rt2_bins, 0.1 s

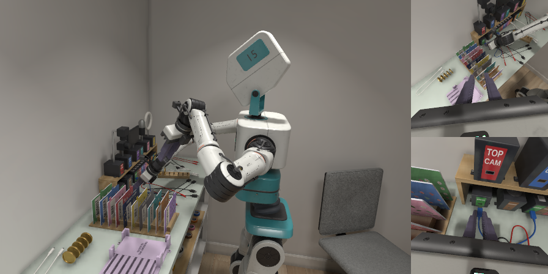R 671 -78 42, 66 -2 -75, -3 -100 0, 15. L 409 213 369, 47 -33 -82, -57 -82 0, 30. Base. Camera 128 1218 767, 12 -95 -29, -99 -14 5

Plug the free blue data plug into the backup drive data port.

0 128 128 128 128 128 128 255 128 128 128 128 128 128 195 128 128 128
